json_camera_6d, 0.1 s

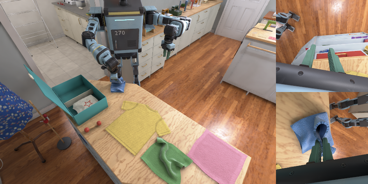R -180 -108 1132, 0 43 90, 1 -90 43, 6. L 231 -292 1123, 1 71 70, 47 62 -63, 32. Base. Camera 818, 0 -71 -70
{"right": {"position": [-0.180, -0.108, 1.132], "rotation": [-1.000, -0.011, 0.002, 0.010, -0.905, 0.425], "gripper": 0.006}, "left": {"position": [0.231, -0.292, 1.123], "rotation": [0.881, -0.337, 0.334, 0.474, 0.617, -0.629], "gripper": 0.032}, "base": [0.000, 0.000, 0.000]}

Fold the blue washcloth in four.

{"right": {"position": [-0.180, -0.096, 1.130], "rotation": [-1.000, -0.011, 0.002, 0.010, -0.901, 0.433], "gripper": 0.005}, "left": {"position": [0.231, -0.292, 1.123], "rotation": [0.881, -0.336, 0.334, 0.474, 0.617, -0.628], "gripper": 0.032}, "base": [0.000, 0.000, 0.000]}
